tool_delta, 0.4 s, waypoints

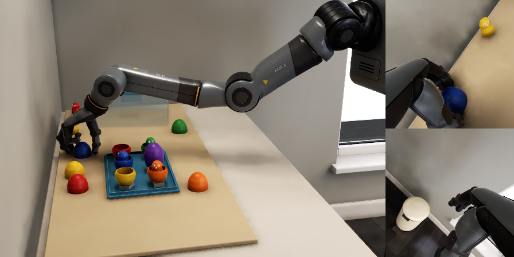R 608 396 1736, 0 100 0, -36 0 93, 96, tips 17 -13 122, 29 106 123, 6 107 125, -18 107 121. L -312 533 1303, 1 100 -1, 97 -1 -23, 58, tips 16 -9 123, 27 -84 125, 6 -84 124, -13 -40 66. Base. Camera 1386, 0 34 94, 100 1 0

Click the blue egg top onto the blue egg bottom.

R500500500t500500500i500500500r500500500 L500499503500500500494t500494500i500504499m500505500r500500499
